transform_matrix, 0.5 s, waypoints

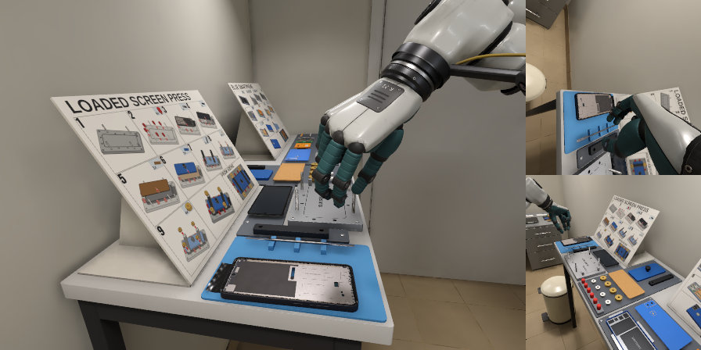R 463 -477 106, -1 -36 -93, 100 -2 -1, 29, tips 15 23 124, 24 65 126, 6 68 126, -10 40 66, -21 39 60. Base. Camera 731 -255 240, -51 -80 -31, -83 55 -6
matrix: 0.011 1.000 -0.013 0.463 0.933 -0.015 -0.359 -0.477 -0.359 -0.008 -0.933 0.106; gripper: 0.029; thumb: 0.015 0.023 0.124; index: 0.024 0.065 0.126; middle: 0.006 0.068 0.126; ring: -0.010 0.040 0.066; little: -0.021 0.039 0.060
base: 0.000 0.000 0.000

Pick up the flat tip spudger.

matrix: -0.291 0.949 -0.120 0.452 0.900 0.229 -0.371 -0.525 -0.325 -0.215 -0.921 0.074; gripper: 0.000; thumb: 0.016 0.039 0.122; index: 0.023 0.055 0.124; middle: 0.006 0.057 0.124; ring: -0.010 0.040 0.065; little: -0.021 0.039 0.059
